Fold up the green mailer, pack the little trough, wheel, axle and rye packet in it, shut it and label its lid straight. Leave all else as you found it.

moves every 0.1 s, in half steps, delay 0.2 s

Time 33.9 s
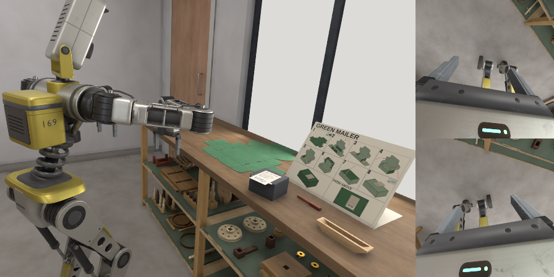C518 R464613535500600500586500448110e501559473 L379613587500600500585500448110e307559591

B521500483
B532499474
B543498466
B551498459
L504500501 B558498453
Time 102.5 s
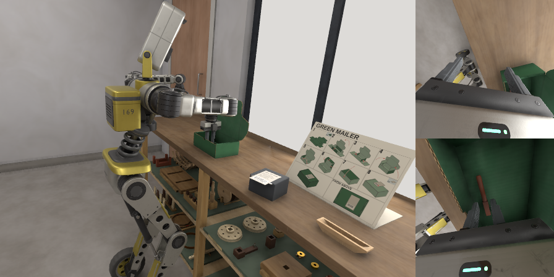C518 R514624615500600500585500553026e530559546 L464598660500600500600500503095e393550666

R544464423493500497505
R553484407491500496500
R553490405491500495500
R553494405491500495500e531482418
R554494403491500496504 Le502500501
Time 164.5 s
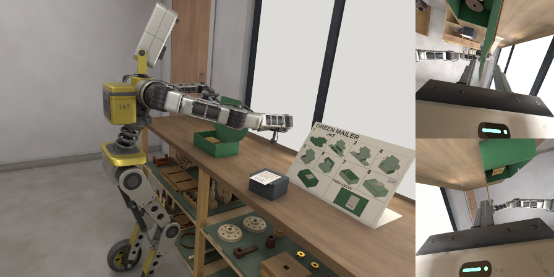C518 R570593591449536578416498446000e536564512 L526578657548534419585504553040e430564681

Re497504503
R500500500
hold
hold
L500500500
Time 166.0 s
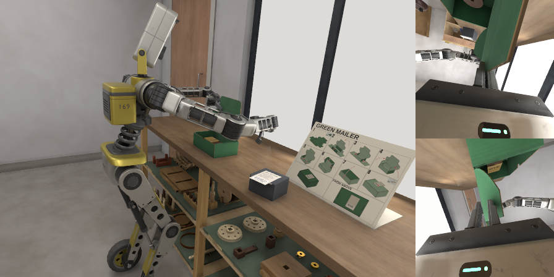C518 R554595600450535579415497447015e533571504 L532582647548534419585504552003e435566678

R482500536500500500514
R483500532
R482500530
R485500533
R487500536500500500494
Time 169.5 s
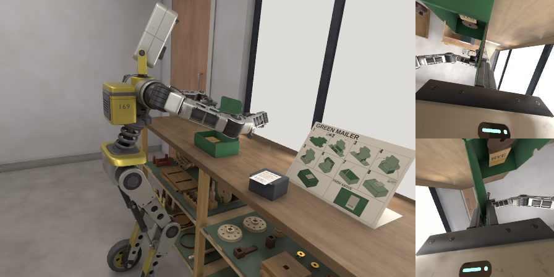C518 R547595619449534579415497447009e534573517 L521593666549534420585503553000e429569680

L478498457
L486498452
L494500453
L506500455
R499500502501504498500 L509500459501500498500
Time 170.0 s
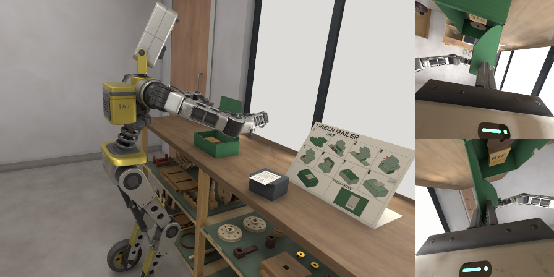C518 R547595619448534578416496446009e534572517 L516592657549534420585503553000e420570682

R491500496509504488500 L501504464507500488500
R480502490516502474500 L490506470514500475500
R475504488520500469500 L481510476518500468500
R475506488520500469500 L477514481519500467500
R475510488519500467500 L476518484519500467500e456508503
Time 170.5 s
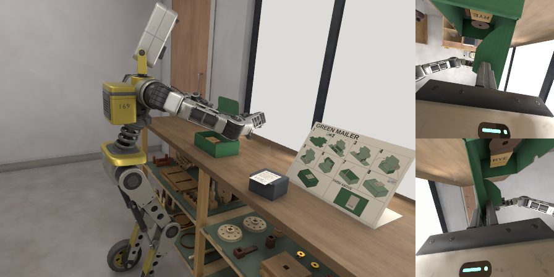C518 R545596617454534582416511447009e533574512 L516594647553534422584489553000e416573682

R475510486521500467500 L476520484520502469500
R475514486521500467500 L479522483520502469500
R477516487520500469500e484514464 L480524486518500468500
R477518487520500469500 L482526487518500468500
R479520488520500469500 L483528489520500469500
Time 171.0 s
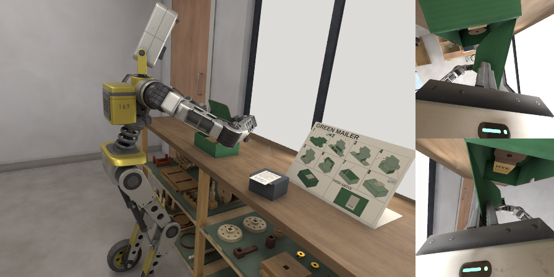C518 R539598613463531588424545453009e529578500 L510599643563531429576455548000e404576682

R481522488520500469500 L485530490520502469500
R480524490520500469500 L486530491518502468500
R482526491520500469500 L489532489518500468500
R484524492517500472500 L491530490518500470500
R491518495511500483500 L494520493511500483500
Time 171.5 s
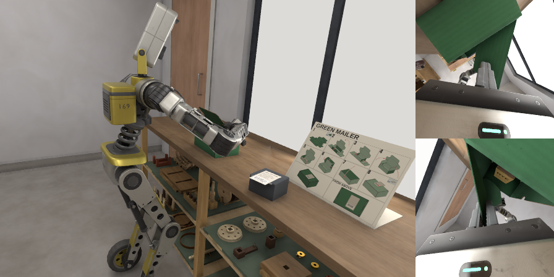C518 R533603610472524593442573464009e524584492 L505607641571523433558427537000e396582679

hold
hold
L502500501500502500500
hold
hold
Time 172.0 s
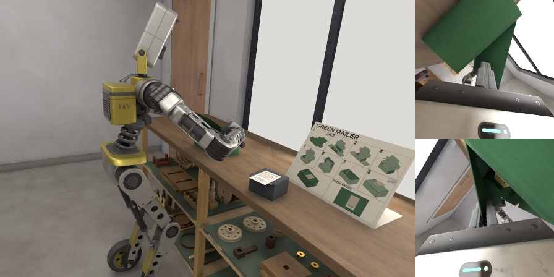C518 R532605609474520594451581469009e520588490 L504610640574520435550419532000e392587676

hold
L488482532501492513500
L477460562505486527500
L482434553504484534500
L494420521504482534500
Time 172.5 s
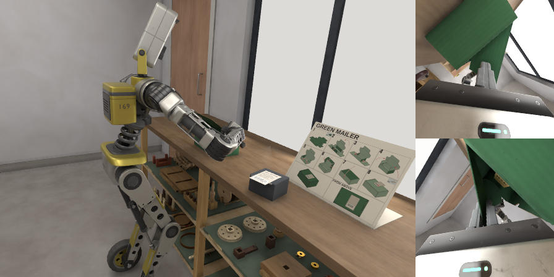C518 R532605609474520594450581469009e520588490 L502607644574525438554422533000e391584677

L504422484504482534500
L508434456504484534500
L510448433502484533500
L511458421503482531500
L514466413505482532500
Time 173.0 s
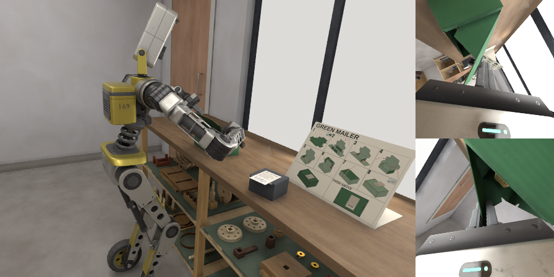C518 R532605609474521594451581469009e520588490 L502588643571550450570440539000e391564684

L520472409506484530500e613476500
L527486406506486528500e628476491
L536500407508488524500e635480476
L536508415507490520500
L533508425506492517500
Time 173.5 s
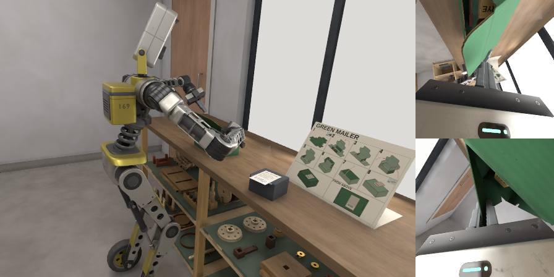C518 R532605609474521594451581469009e520588490 L507582618560571463578458546000e417558685

L526510433505496515500e595538446
L507522447503498510500e566594444
L490536464e527606457
L482544480e499580474
L484550485e486558486
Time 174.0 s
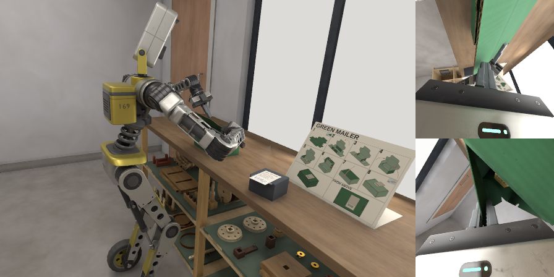C518 R532605609474521594451581469009e520588490 L513586601552580470581466548000e444565673

L492558493e479564483
L502562501e476570478
L512556507e478552485
L519546512
L524536516
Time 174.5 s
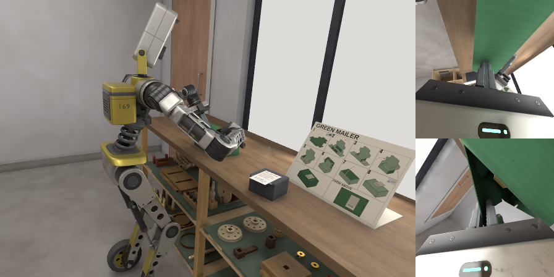C518 R532606609474521594452582469009e520588490 L511599599553579470580465549000e441584667

L528530517
L530522518
L528518517
R494502500505500498500 L517520511
R490508498510498491500 L505524504
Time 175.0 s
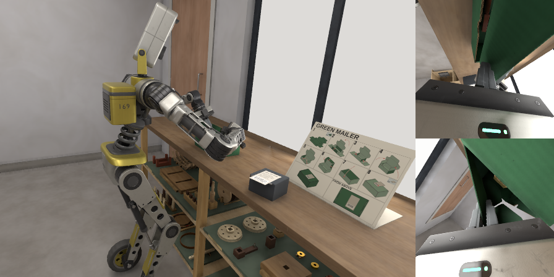C518 R532606609475521594451582469009e520588490 L517605602552580469581466548000e440587666

R487512495512498485500 L498528499
R487514495513498483500 L498530499
R488514498513498483500 L499530502
R490514498511498487500 L501526503
R492508499507498492500 L501516503
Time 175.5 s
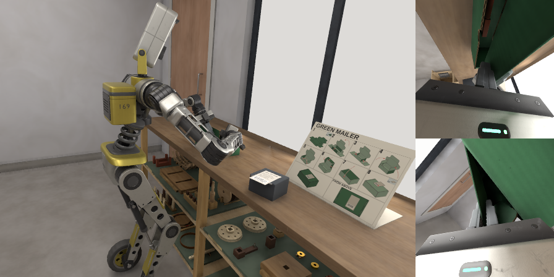C518 R531609608477517596462589476009e517592489 L518611602552580469581466548000e438590665

hold
hold
L482488502501498498500
R494502500 L463472501e485488518
R494504498503498499500 L462456509501498498500e487478523
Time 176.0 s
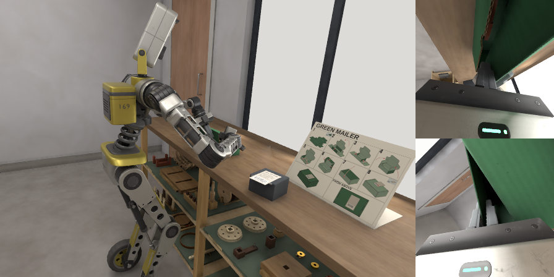C518 R530610608478514597467592479009e514595489 L516613602552580470580466549000e436591665

L474452518500498500500
L494456528
L513460539
R498506499503500499500 L523468547
L522482549
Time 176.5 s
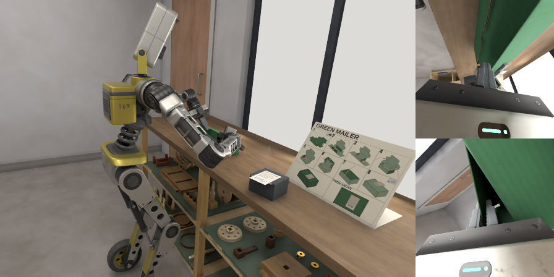C518 R530610608477514596468592479009e514595489 L511602607553580470580466550000e434587669

R498504499503500499500 L515508546
R498504499503500499513 L508530541
L505526527
hold
hold
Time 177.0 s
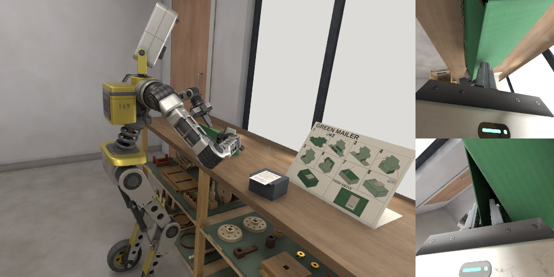C518 R529611608478513597469593480022e513596489 L515603618553579470580466550000e430585673

R503498493 L499504502
R510494461
R518490424e485474443
R522488402e480462428
R525486396e471466431 L498504499
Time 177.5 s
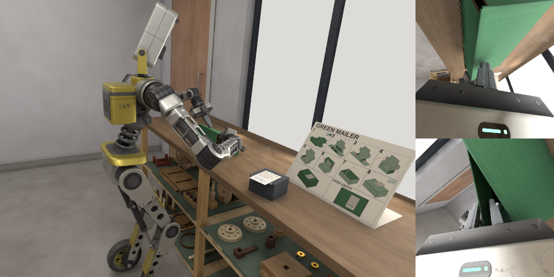C518 R531609599478513597469593481022e511594482 L515603619553579470580466550000e429585673

R524488398501502498500e458480437 L497508497
R521490399501506496500e447490443 L495516496
R519490400502508494500e437494446 L493522495
R519490398501512492504e430500454 L491528495
R519492398502514490500e424508463 L491532495
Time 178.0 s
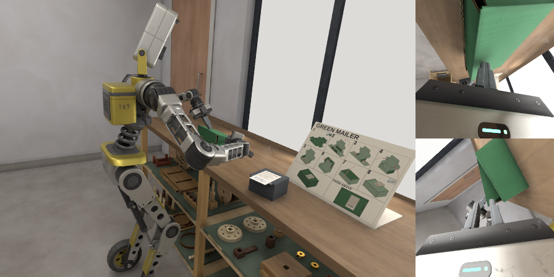C518 R538606572482513598471594483022e499588465 L514606618553579470580466550000e428586673

R518494398502514490500e429502467 L491532495
R520494396501514492500e439494470 L491534495
R520492396501514492500 L493530495
R520492396502514490500 L493532495
R520496396502514490500 L493536495
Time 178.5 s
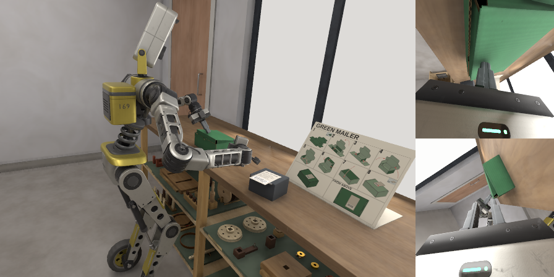C518 R542603547495513599477596486026e485587458 L513611618554579470579464550000e425588672

R522502397501514492500 L493536495
R523510400501514492500e466518504
R521516399501514492500e476522508
R521520399501514492500e485514507 L494530498500500511510
R521524399499514491500e495506502 L492504514497500514507
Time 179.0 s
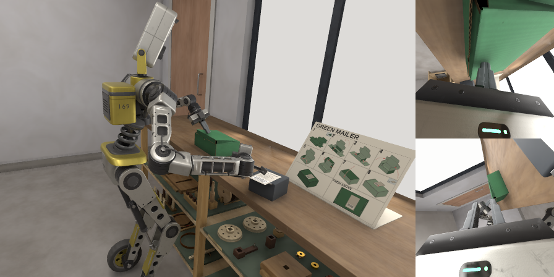C518 R547603519509511599485598490026e472589455 L513612618556577470578462550000e424589672

R521524399500514489500e504502501 L490474537494502517512
R519522398501514492500e512500502 L490470571488500519500
R519520398501514492500e521496501 L490474593484500520507
R519522398502514490500e529494502 L489484603481502521500
R520526407501514492500 L489486603481502521509
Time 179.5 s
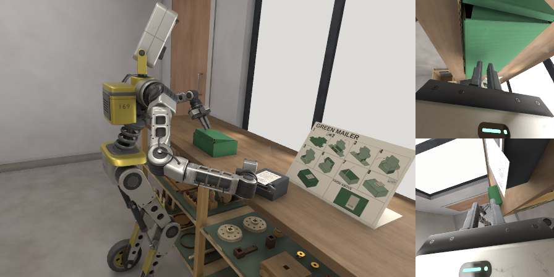C518 R553608492522509597492599492026e471590456 L511607628547581465582475552020e423585675

R525542456500510494500 L489486603483500521500
R527554508500506496500 L489488596484500520500
R519540522 L494492560491500512500
L499498521
R500506500499502502500 L500500500
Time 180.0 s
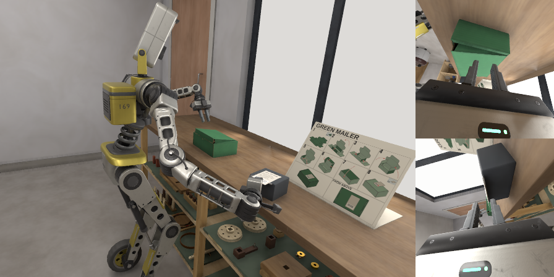C518 R559618480531507595498600493026e481592459 L507604655531582451585499553029e420578679

L501502498500500500500
hold
hold
hold
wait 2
R499500497
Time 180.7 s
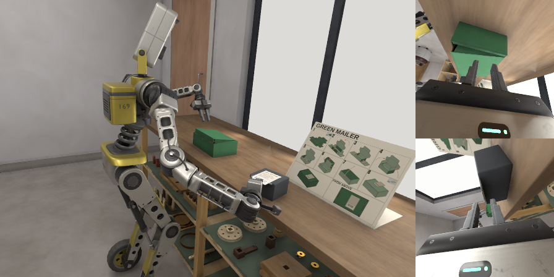C518 R559619480532507595498600493026e481593460 L508603655531582451585500553029e421577680

hold
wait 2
L499498463503502499500
L499494425504504495500
L501494408502506494500
L502496411502504494500e513506494
